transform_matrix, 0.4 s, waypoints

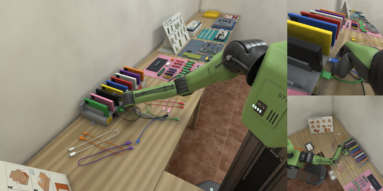R 369 -612 17, 27 -29 -92, -76 -65 -2, 3, tips 17 34 106, 18 59 107, 7 45 63, -10 43 55. Base. Camera 540 224 789, -25 -74 -63, -94 33 -2
matrix: 0.594 -0.757 0.272 0.369 -0.699 -0.653 -0.290 -0.612 0.397 -0.017 -0.917 0.017; gripper: 0.003; thumb: 0.017 0.034 0.106; index: 0.018 0.059 0.107; middle: 0.007 0.045 0.063; ring: -0.010 0.043 0.055
base: 0.000 0.000 0.000

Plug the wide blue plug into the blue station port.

matrix: 0.594 -0.757 0.272 0.371 -0.699 -0.653 -0.290 -0.612 0.397 -0.017 -0.918 0.018; gripper: 0.000; thumb: 0.021 0.056 0.093; index: 0.022 0.039 0.093
